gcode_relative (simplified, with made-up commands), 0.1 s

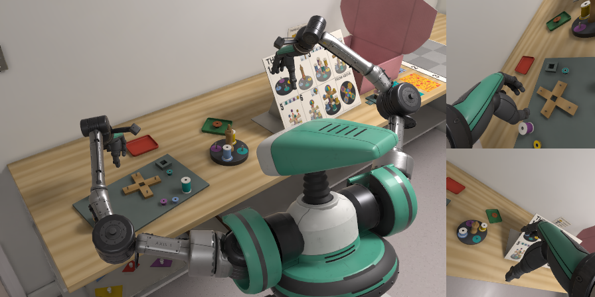R 573 -168 323, 0 0 -100, 100 0 0, 96, tips 15 -12 123, 21 106 124, 4 106 125, -13 107 122, -28 104 102. L 641 385 133, 0 0 -100, -91 41 0, 39, tips 15 -20 124, 24 -73 125, 6 -74 125, -10 -41 66, -22 -39 59. Base. Camera -442 521 960, 72 -33 -61, -42 -91 -1

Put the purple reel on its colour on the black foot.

T2 G91 G1 X-2.2 Y18.2 Z-11.0 A-0.1 B0.0 C-1.8 S39.0
